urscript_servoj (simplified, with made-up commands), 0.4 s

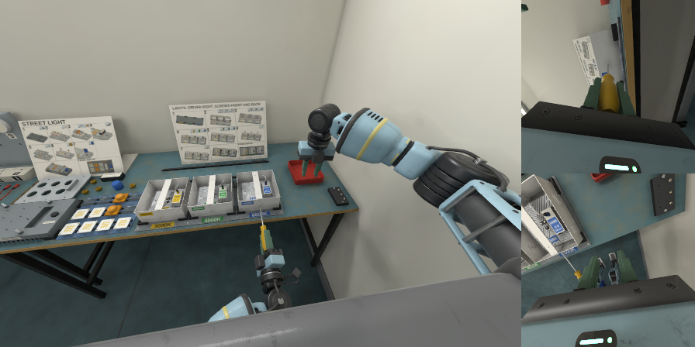R joints 88 36 -74 75 79 -96 47, 557 -257 215, 0 1 -100, -16 -99 -1, 33. L joints 27 -3 -76 71 -78 -72 168, 425 -72 45, 100 0 0, 0 41 -91, 25. Torso joints 507. Base. Head -8 42. Camera 110 -12 639, 74 -10 -67, -14 -99 0
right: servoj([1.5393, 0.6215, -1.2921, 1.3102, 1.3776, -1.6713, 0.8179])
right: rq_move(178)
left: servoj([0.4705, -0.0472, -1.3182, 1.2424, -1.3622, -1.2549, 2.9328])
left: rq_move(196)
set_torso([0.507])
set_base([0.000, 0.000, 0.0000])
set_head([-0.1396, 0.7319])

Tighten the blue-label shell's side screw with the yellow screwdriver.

right: servoj([1.5388, 0.6199, -1.2926, 1.3063, 1.3774, -1.6708, 0.8158])
left: servoj([0.4752, -0.0466, -1.3144, 1.2369, -1.3602, -1.2465, 2.9358])
left: rq_move(254)
set_head([-0.1414, 0.7299])
